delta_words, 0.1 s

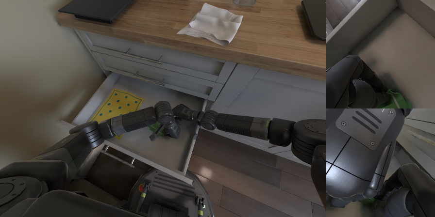R 13 652 283, -39 91 17, -74 -42 53, 0, tips 15 36 125, 20 49 125, 4 51 127, -13 47 122, -28 49 109. L -26 654 186, -39 91 17, -80 -42 43, 0, tips 13 -36 126, 17 -50 125, 3 -51 126, -13 -47 121, -27 -49 109. Base. Head 14 46. Camera 1153, -6 88 46, 100 7 0

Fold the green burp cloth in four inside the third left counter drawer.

R right 0 open 6t501496499i501513501m500513499r499516500l499519501 L right 0 open 6t503504498i502487501m501487499r500487501l498484501 B500500500
